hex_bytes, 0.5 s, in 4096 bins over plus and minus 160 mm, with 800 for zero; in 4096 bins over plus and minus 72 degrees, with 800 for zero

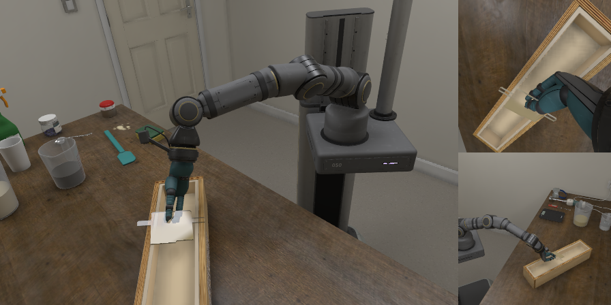R -159 459 503, -11 33 -94, -8 94 34, 0, tips 13 32 104, 19 42 106, 3 45 105. Camera 592, -5 53 84, 100 8 0

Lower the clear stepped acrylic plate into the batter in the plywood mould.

8207257097346D4500FFF800800800800800800800800800
